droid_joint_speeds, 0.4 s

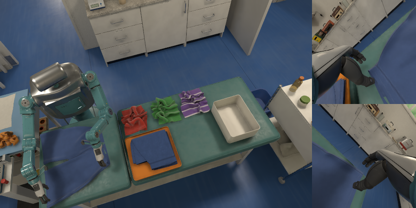R joints 68 23 -16 73 21 -77 12, 740 -327 788, 8 -1 -100, 99 -9 8, 68, tips 15 5 124, 21 88 125, 4 88 126. L joints 69 1 -29 80 10 -91 24, 688 77 789, -1 1 -100, -100 9 1, 65, tips 15 -7 124, 21 -86 126, 4 -87 125. Torso joints 130. Base. Camera 1343 295 2253, -51 19 -84, 44 89 -7

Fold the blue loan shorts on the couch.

[-0.01, 0.02, 0.08, 0.22, -0.02, -0.12, 0.01, 0.29, 0.000, 0.000, 0.000, 0.000, 0.000, 0.000, 0.000, 0.000, 0.000, -0.01, -0.04, 0.08, 0.19, -0.10, -0.13, -0.05, 0.33, 0.000, 0.000, 0.000, 0.000, 0.000, 0.000, 0.000, 0.000, 0.000, -0.053, 0.000, 0.000, 0.000]
